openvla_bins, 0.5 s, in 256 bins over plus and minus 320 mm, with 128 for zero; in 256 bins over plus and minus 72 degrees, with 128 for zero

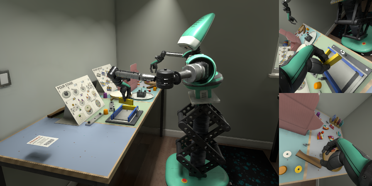R 154 -228 2044, 0 96 29, -77 -18 61, 22, tips 15 28 124, 24 65 126, 6 66 126, -10 40 66, -21 39 60. L -92 42 1275, -2 95 30, -57 24 -79, 6, tips 16 -36 125, 23 -58 125, 6 -57 126, -10 -42 56, -22 -42 51. Base. Camera 546, 0 -96 -29

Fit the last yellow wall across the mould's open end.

128 128 128 128 128 128 60 128 128 128 128 128 128 128 128 128 128 128 128 128 128 128 118 149 110 128 100 119 0 128 128 128 128 128 128 128 128 128 128 128 128 128 128 128 128 128 128
